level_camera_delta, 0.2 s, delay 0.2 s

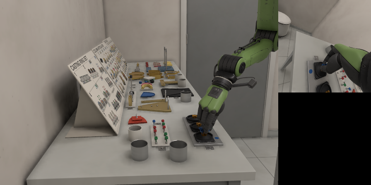R 210 356 754, -17 98 12, -63 -1 -78, 0, tips 16 37 125, 16 59 125, 7 45 66, -10 42 58. Base. Camera 406, -1 28 96, 100 4 0

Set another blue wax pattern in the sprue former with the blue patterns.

R500500500500500499506t500495500i500503500m500500500r500500500 B500500500
